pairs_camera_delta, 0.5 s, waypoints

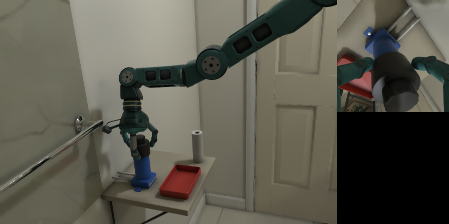R -99 123 1080, 11 81 57, 8 -58 81, 66, tips 0 -41 152, 36 21 152, -36 21 152. Base. Camera 618, -8 -94 -34

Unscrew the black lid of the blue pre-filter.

position x=+2 y=-1 z=+2 rotation rx=-3.7 ry=-44.9 rz=-16.4 grip=-20 thumb thumb_x=+0 thumb_y=+32 thumb_z=-12 index index_x=-38 index_y=-22 index_z=-19 middle middle_x=+39 middle_y=-23 middle_z=-20 | base forward=+0 left=+0 turn_left=+0.0
